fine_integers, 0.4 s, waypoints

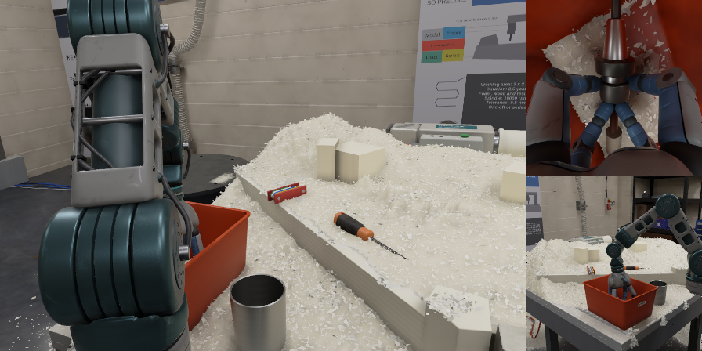R 519 -159 854, -13 6 -99, 89 -43 -15, 33, tips 0 -36 155, 38 0 156, 0 15 154, -15 0 154. Camera -166 -138 1274, 91 -29 -31, -32 -95 -5
51908,-15908,85393,-25541,-16041,1215,3253,0,-3612,15538,3835,0,15649,0,1540,15393,-1495,0,15409

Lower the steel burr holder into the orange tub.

51922,-15950,84053,-25565,-16039,1183,1754,100,-413,13838,-1066,-600,12250,650,-415,14188,206,-700,14409
